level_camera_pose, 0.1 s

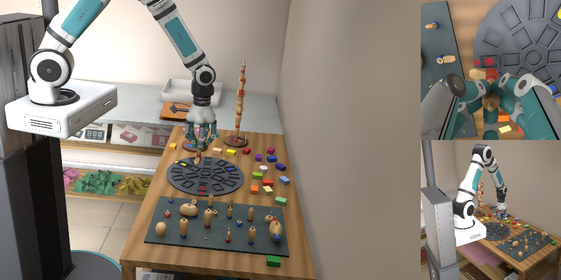R 0 604 1287, 0 100 -1, 90 0 43, 15, tips 0 -15 146, 14 -5 146, 9 13 146, -9 13 146, -15 -5 146. Base. Camera 790, 3 41 91, 100 -6 0
R500651572500600499590500543015t500500500i500500500m500500500r500500500l500500500 B500500500

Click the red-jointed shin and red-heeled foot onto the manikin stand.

R500652581500600499596500529000t500512493i484505490m489485489r510486490l517507489
